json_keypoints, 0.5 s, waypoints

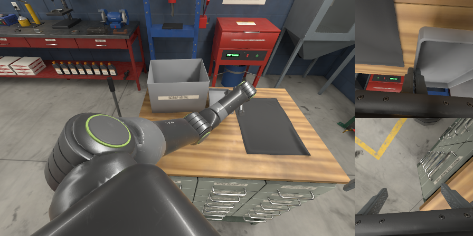R 641 -235 1099, 0 0 -100, 0 100 0, 110. L 771 350 1069, 47 44 -77, -68 73 0, 3. Camera 113 60 1618, 46 51 -73, 74 -67 0
{"right": {"points": [641.6, -234.4, 1218.8, 641.3, -299.6, 1098.8, 641.2, -169.6, 1098.7]}, "left": {"points": [714.1, 297.8, 1160.6, 763.0, 358.5, 1068.7, 778.3, 342.0, 1068.7]}}

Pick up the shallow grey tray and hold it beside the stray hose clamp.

{"right": {"points": [637.9, -231.5, 1206.7, 638.4, -256.4, 1082.1, 637.7, -173.6, 1093.6]}, "left": {"points": [663.0, 273.4, 1180.6, 729.3, 314.6, 1088.9, 737.6, 296.4, 1088.9]}}
